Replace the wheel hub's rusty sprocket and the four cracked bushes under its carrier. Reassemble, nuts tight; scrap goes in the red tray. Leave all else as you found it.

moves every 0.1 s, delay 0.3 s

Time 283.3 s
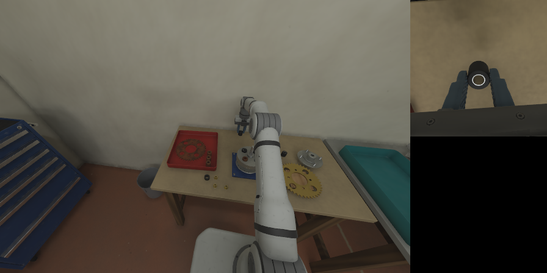C541 R560653436500600500599500487028e550570347 E510542

R505466456499498500500
R505466456499497500500
R505467456499497500500
R505468455499497500500
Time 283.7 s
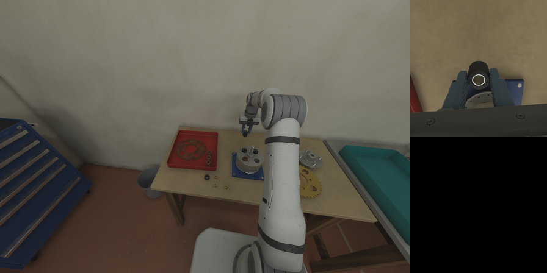C541 R562637416500600501600500491028e550546332 E510542

R505470454500497500500
R505474452500497500500
R505481450499498500500
R506491451499498500500
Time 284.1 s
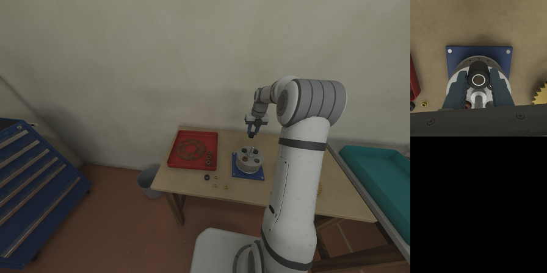C541 R564623396500600500600500496028e550530314 E510542

R506509457499497500500
R504526465499497500500
R503539478499498500500
R502543488500498500500
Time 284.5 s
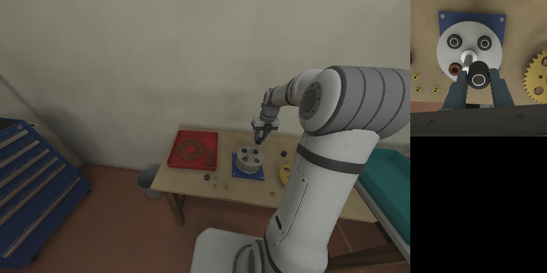C541 R567617376500600501600500499028e548519295 E510542

R501537495
R500526498500499500500
R499512499
R500504500
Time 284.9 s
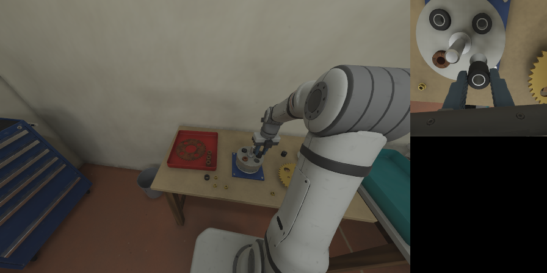C541 R568631367500600500600500502028e549519294 E510542

R500500500
hold
hold
R500500500
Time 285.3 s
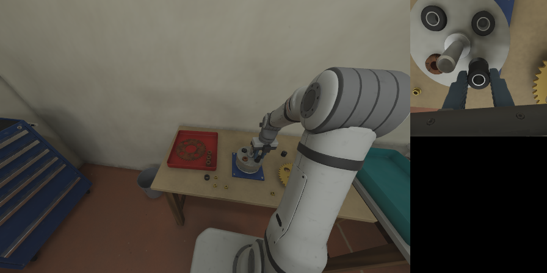C541 R568638367500600500600500503028e550520297 E510542

R500502501
R500505501
R500507501
R500508500
R500509500
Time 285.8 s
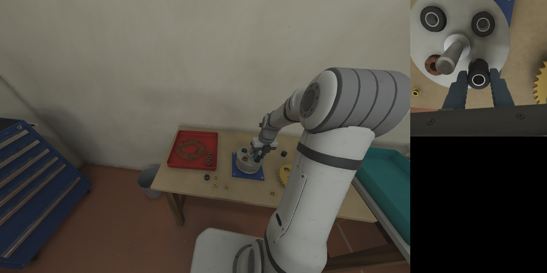C541 R568639367500600500600500503028e550521298 E510542

R500513500
R500516499
R500516499
R500514500
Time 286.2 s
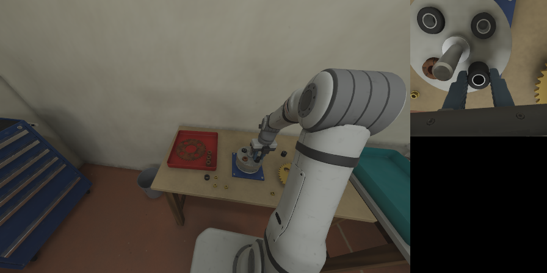C541 R568641367500600500600500503028e551521300 E510542

R500508500
R500503500
hold
hold
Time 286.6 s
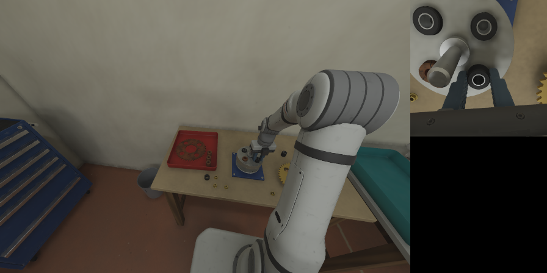C541 R568644368500600501600500503028e551522301 E510542

R500500500
hold
hold
hold
R500500500500500500510
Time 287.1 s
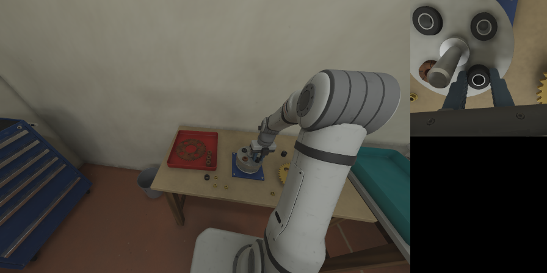C541 R567644367500600500600500503028e551522301 E510542

R500500500500500500508
hold
hold
hold
hold
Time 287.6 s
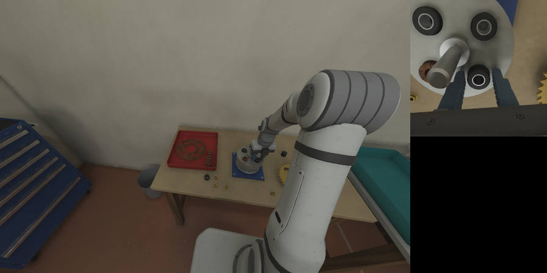C541 R567644367500600500600500503038e551522301 E510542

R500496500
R500492499
R500490499
R500490499
hold
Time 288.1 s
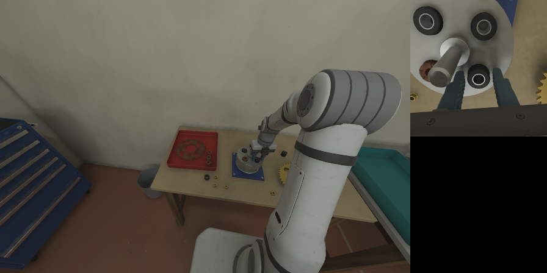C541 R567643367500600500600500503036e551522300 E510542

hold
R500500500
hold
R500500500500500500475
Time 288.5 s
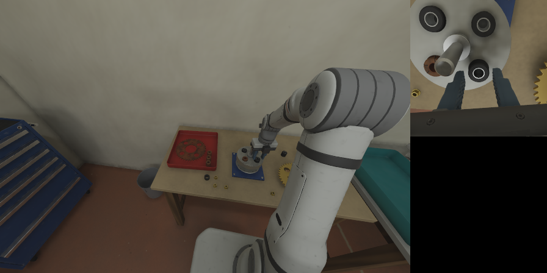C541 R567640367500600500600500503036e550521298 E510542

hold
hold
hold
hold
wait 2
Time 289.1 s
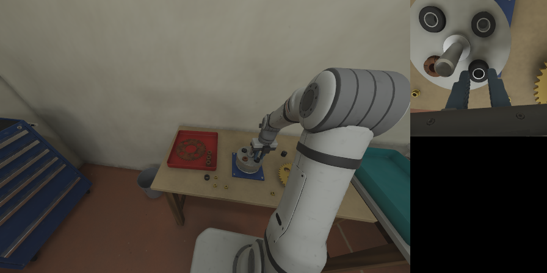C541 R567640367500600500600500503019e550521298 E510542

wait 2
R500503500
R500505500
R500506499
R500505499
R500507499
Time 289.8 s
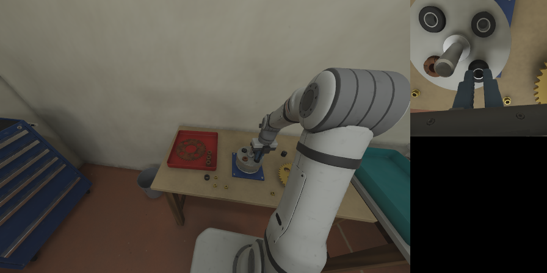C541 R567640367500600500600500503011e550521298 E510542

R500509499
R500512500
R500514500
R500515500
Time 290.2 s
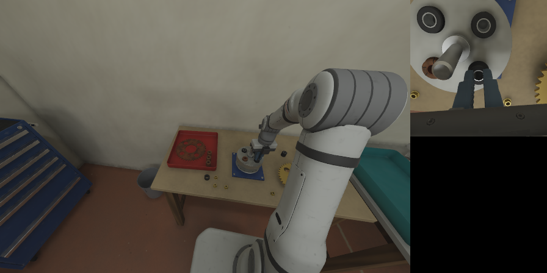C541 R568642367500600501600500503011e551521299 E510542

R500514499
R500516499
R500518499
R500501501
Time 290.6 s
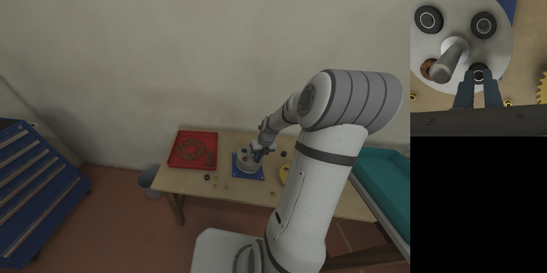C541 R568643367500600501600500503011e551522301 E510542

hold
R500501500
R500501498
hold
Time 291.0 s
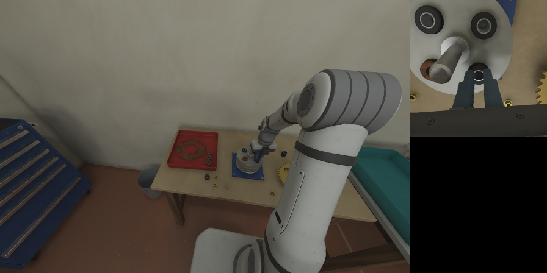C541 R568643367499600500600501503011e551522300 E510542

hold
R496492499500504500532
R489485500500509500500
R474486503500515500500
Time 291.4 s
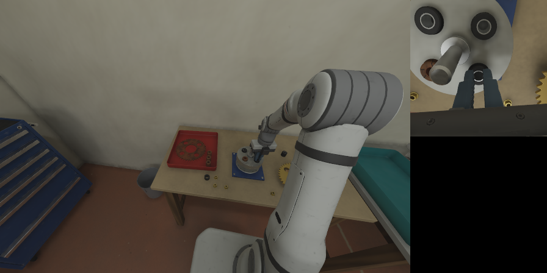C541 R568643367500600500600500503011e551522300 E510542

R463495506500520500500
R467507506500519500500
R478516503500515500500
R490518501500508500500
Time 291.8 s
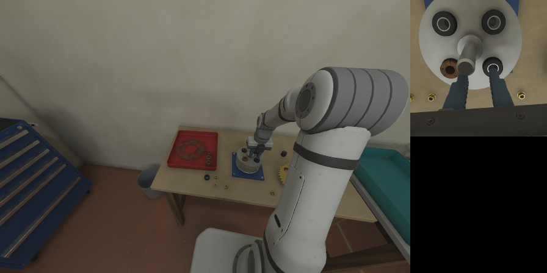C541 R560638368500600500599500487032e548520298 E510542

R496514501
R500508500
hold
hold
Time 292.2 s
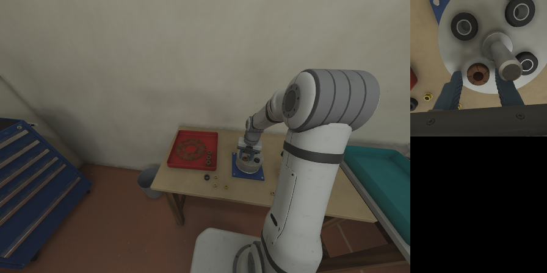C541 R552644369501600500595499469043e544522301 E510542

R501501499500500500460
R501501499500500500460
R500501499500500500460
R500501500500500500463
hold
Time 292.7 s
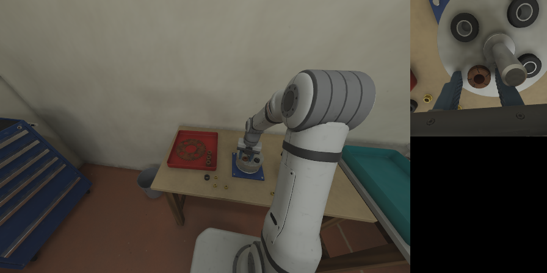C541 R552645369500600500595500469043e545522302 E510542

hold
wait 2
R500495500
R500489500
R500482500
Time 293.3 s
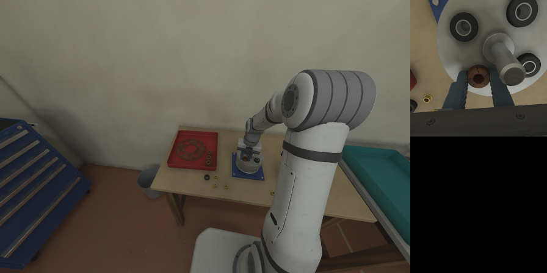C541 R552645369500600500595500469028e545522302 E510542

R500476500
R500474500
R500468500
R500476499
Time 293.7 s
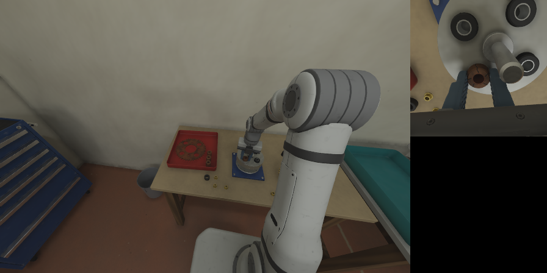C542 R552643368500600499595500469028e544522300 E510542

R500498498
R500511500
hold
hold
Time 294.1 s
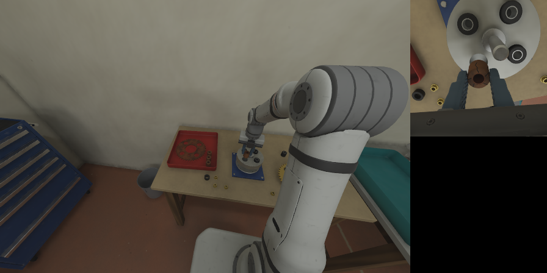C541 R552633370500600501595500469028e544519295 E510542

R494494504500499500500
R487491510500498500500
R475497519500497500500
R466506526500496500500
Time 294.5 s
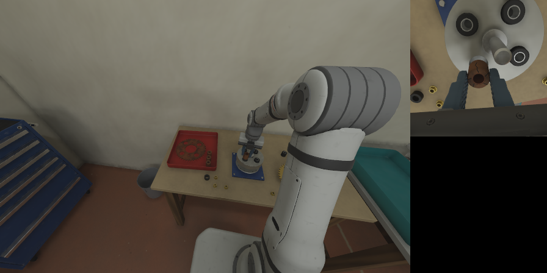C541 R552636369500600500595500469028e544520296 E510542

R460513532500495500500
R458516532500495501500
R458516532500495501500
R458516532500495500500
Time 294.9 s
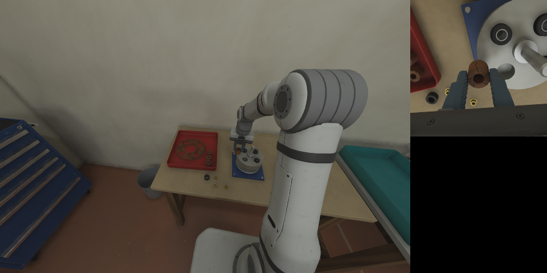C541 R540636378500600500597500474028e540522301 E510542

R458516532501495500500
R458517532501495501500
R461521530500495501500
R465526527500495500500
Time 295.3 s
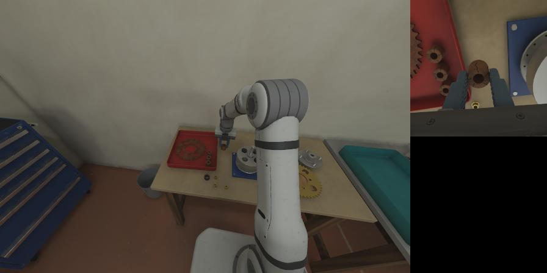C541 R522643392501600499598499481028e533530315 E510542

R477531518501496500500
R489532509
R497525503501499501500
R499517500
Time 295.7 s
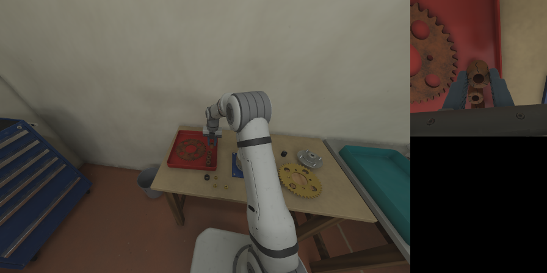C541 R506653404500600499599499489028e524542327 E510542

R500508499
hold
hold
R501500500
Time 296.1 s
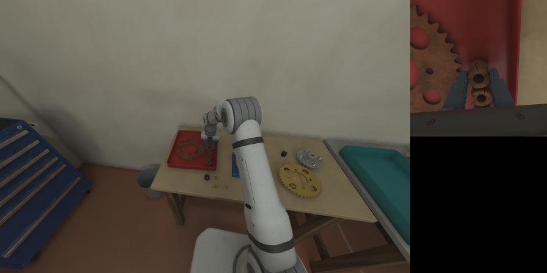C541 R505662406500600500599500490028e522549332 E510542

R501501500
R500503500
R500504500
R500504500
R500500500
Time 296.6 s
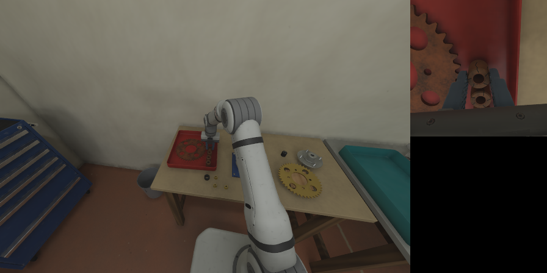C541 R505663406500600500599500490028e522549333 E510542

hold
hold
hold
hold
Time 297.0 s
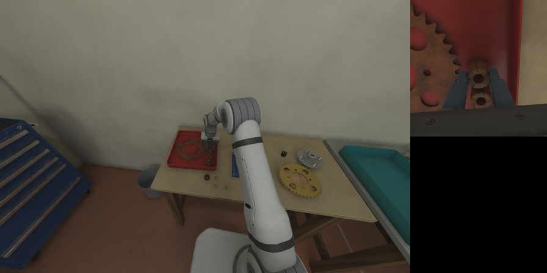C541 R505664406500600500599500490028e522549333 E510542

hold
R500500499500500500516
hold
hold
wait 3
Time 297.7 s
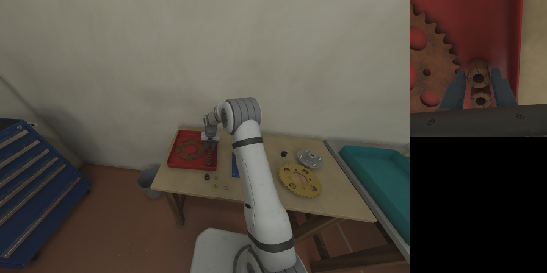C541 R505664406500600500599500490033e522549333 E510542

R501490500500500500504
R504480500
R516479499
R530484497
R543490497499501500500
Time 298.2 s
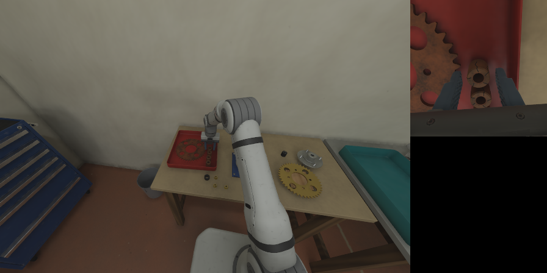C541 R505664405500600500599500490044e522549332 E510542

R550494496
R553497496
R553498496
R553497496500501499500
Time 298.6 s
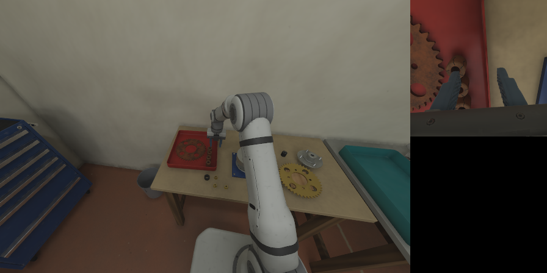C541 R514656405500600500599500490048e528544329 E510542

R553498496
R553497496
R553497496500501500500
R553497495
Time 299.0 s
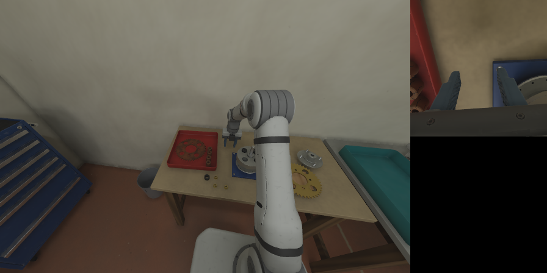C541 R539654403500600500599500489048e539541328 E510542

R553498496
R553498496
R553498496500501499500
R553498496
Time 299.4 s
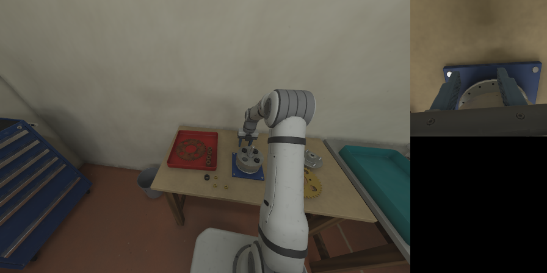C541 R562653401499600500599501488048e551541326 E510542

R552497496
R552497496500501500500
R553497495
R553498496
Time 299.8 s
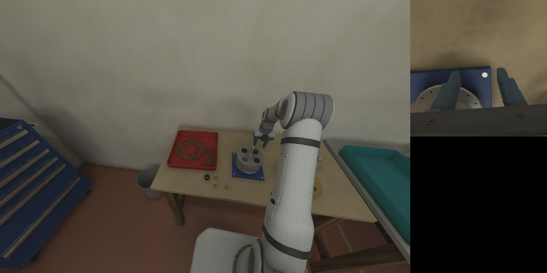C541 R582653400500600500599500487048e561542326 E510542

R552498496500501499500
R548502496
R542506496
R528511498
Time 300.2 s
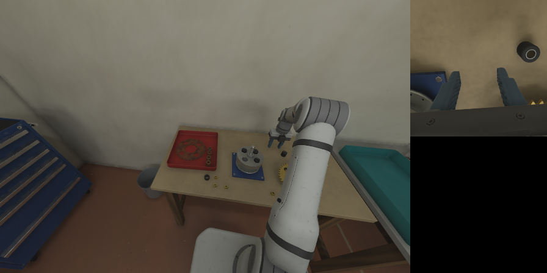C541 R604651398499600500599501486048e573546325 E510542

R514514499
R504510500
hold
hold
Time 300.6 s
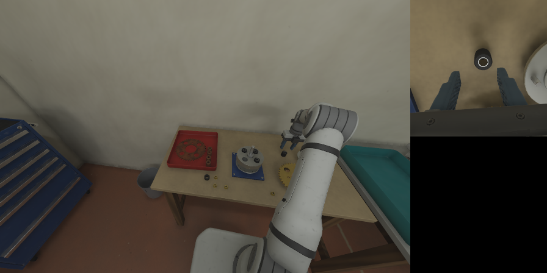C541 R624654396500600500599500485048e582553326 E510542

hold
hold
R500510501
R501519503
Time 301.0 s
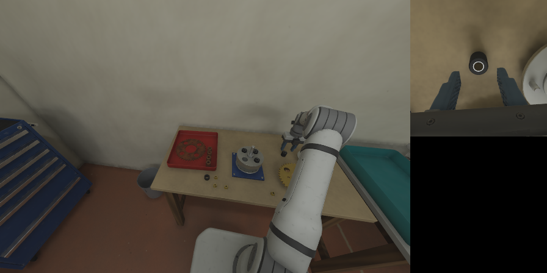C541 R626656396500600500599500485048e583554326 E510542

R501521502
R500516501
R500508500
hold
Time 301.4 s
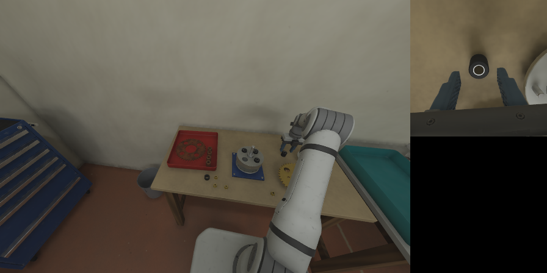C541 R626660397500600500599500485048e583557328 E510542

hold
hold
R500500499500500500460
R500500499500500500460
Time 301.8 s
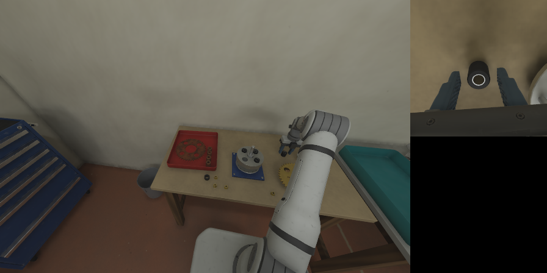C541 R626665397500600500599500485048e584559329 E510542

R500500500500500500460
R500500500500500500460
R500500500500500500462
hold
hold
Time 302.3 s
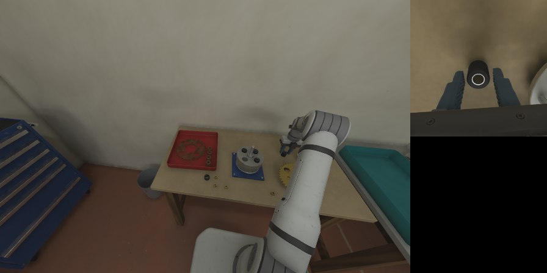C541 R626665397500600500599500485033e584559329 E510542

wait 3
R497489499
R493477497500501500500
R482467493500502500500
R471465488500502500500
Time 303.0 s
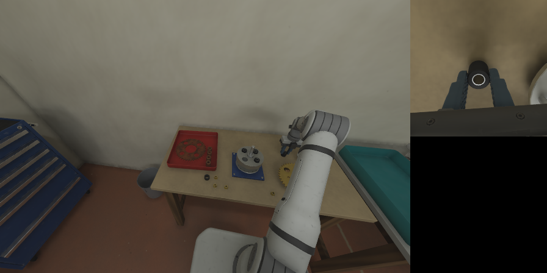C541 R626665397500600500599500485028e584559329 E510542

R462464486500502500500
R459465485500502501500
R458466484500503501500
R458467484
